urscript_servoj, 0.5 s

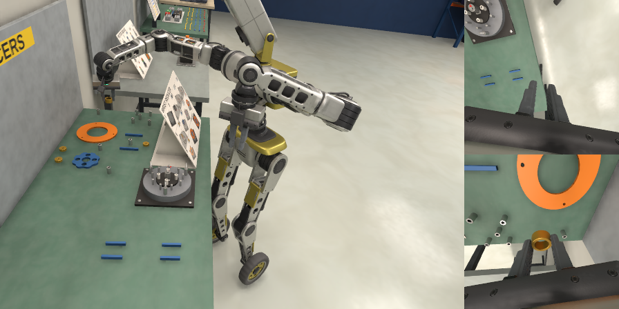R joints 99 62 -110 76 -99 91 -54, 458 -503 150, -13 -32 -94, 92 -39 0, 31. L joints 122 60 -97 98 -74 107 -113, 422 316 352, 5 3 -100, -47 88 0, 18. Torso joints 474. Base. Camera 958 834 824, -59 -58 -56, -75 65 12
servoj([1.7321, 1.0885, -1.9214, 1.3222, -1.7313, 1.5920, -0.9355]) # right
rq_move(184) # right
servoj([2.1309, 1.0506, -1.6929, 1.7115, -1.2937, 1.8681, -1.9693]) # left
rq_move(214) # left
set_torso([0.474])
set_base([0.000, 0.000, 0.0000])

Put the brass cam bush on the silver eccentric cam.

servoj([1.7983, 0.8934, -1.8847, 1.3972, -1.6625, 1.6996, -0.8406]) # right
rq_move(254) # right
servoj([2.1294, 1.0521, -1.6934, 1.7129, -1.2946, 1.8660, -1.9697]) # left
set_torso([0.475])
set_base([0.000, 0.000, 0.0004])
